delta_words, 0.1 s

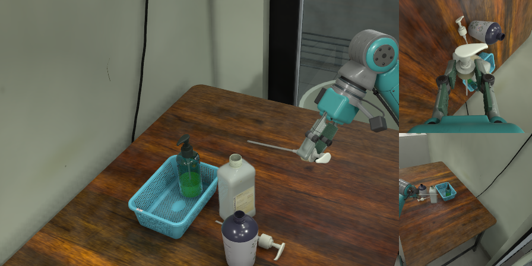R 185 629 760, -52 80 -31, -63 -60 -49, 30. Camera 1576, -4 60 80, 100 7 0

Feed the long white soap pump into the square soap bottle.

R left 3 up 35 tipnear 8 cw 5 tipleft 1 close 30
